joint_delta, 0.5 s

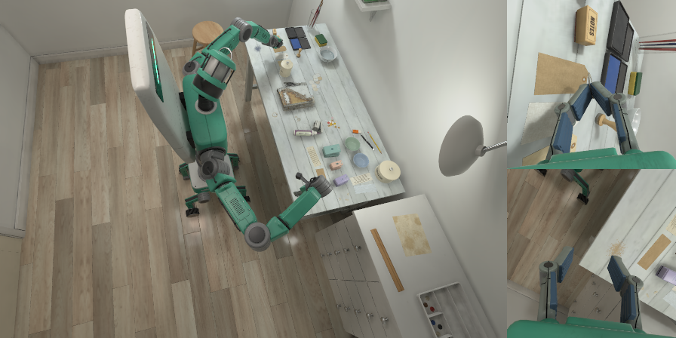R joints 127 75 62 105 116 93 -80, 417 -446 234, -9 24 -97, 94 35 0, 50. L joints 109 32 -7 60 17 7 -108, 694 708 61, 66 43 -62, 52 34 78, 1. Torso joints 240. Base. Camera 4 -739 1441, 16 35 -92, 97 -25 7

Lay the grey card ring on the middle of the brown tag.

L456500514441502480507499 B500500500
